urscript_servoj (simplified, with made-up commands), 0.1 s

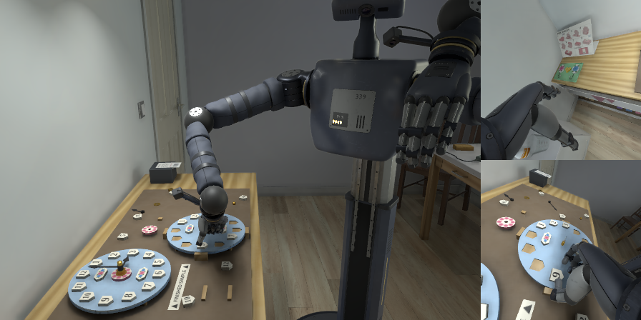R joints 72 36 -108 88 78 -102 -148, 440 -299 63, 16 -25 -96, -85 -52 -1, 20, tips 17 23 107, 17 71 108, 6 44 70, -10 40 61, -22 41 54. L joints 89 64 -55 122 76 -98 52, 475 268 456, 0 0 -100, -100 0 0, 96, tips 15 12 123, 21 -106 124, 4 -106 125, -12 -107 122, -28 -104 102. Torso joints 807. Base. Camera 1042 403 607, -71 -64 -30, -66 75 -2
right: servoj([1.2557, 0.6322, -1.8774, 1.5418, 1.3633, -1.7771, -2.5788])
right: rq_move(203)
right: set_thumb([0.017, 0.023, 0.107])
right: set_index([0.017, 0.071, 0.108])
right: set_middle([0.006, 0.044, 0.070])
right: set_ring([-0.010, 0.040, 0.061])
right: set_little([-0.022, 0.041, 0.054])
left: servoj([1.5489, 1.1096, -0.9544, 2.1228, 1.3322, -1.7165, 0.9063])
left: rq_move(0)
left: set_thumb([0.015, 0.012, 0.123])
left: set_index([0.021, -0.106, 0.124])
left: set_middle([0.004, -0.106, 0.125])
left: set_ring([-0.012, -0.107, 0.122])
left: set_little([-0.028, -0.104, 0.102])
set_torso([0.807])
set_base([0.000, 0.000, 0.0000])

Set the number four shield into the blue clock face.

right: servoj([1.2694, 0.6449, -1.8141, 1.4726, 1.5092, -1.8116, -2.4439])
right: rq_move(204)
right: set_thumb([0.017, 0.024, 0.107])
right: set_index([0.017, 0.070, 0.108])
right: set_middle([0.006, 0.044, 0.074])
right: set_ring([-0.010, 0.041, 0.064])
right: set_little([-0.021, 0.039, 0.058])
left: servoj([1.5515, 1.1071, -0.9539, 2.1215, 1.3334, -1.7200, 0.9069])
set_torso([0.806])
set_base([0.000, 0.000, -0.0003])
